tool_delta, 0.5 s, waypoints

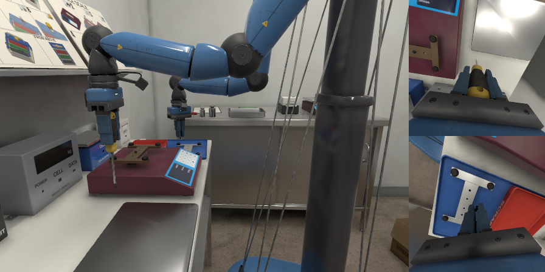R -111 267 1085, 0 100 0, -87 0 -49, 8. L -236 157 610, 0 100 0, -7 0 -100, 32. Base. Camera 363, 0 25 97, 100 1 0

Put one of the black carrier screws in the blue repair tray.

R471455526500500558492 L500500500500500500468 B500500500
